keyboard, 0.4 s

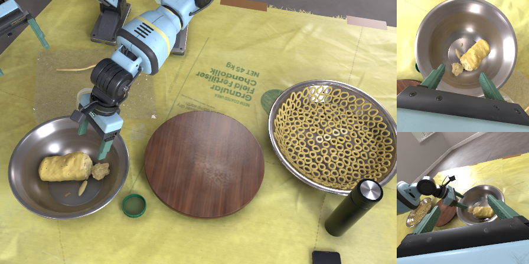R -342 795 687, 57 36 -74, -82 27 -50, 110. L -189 968 570, -29 92 -25, -63 1 77, 80. Camera 1124, 7 84 53, 100 -8 0

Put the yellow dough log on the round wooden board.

L> a6 f4 s2 i1 l1
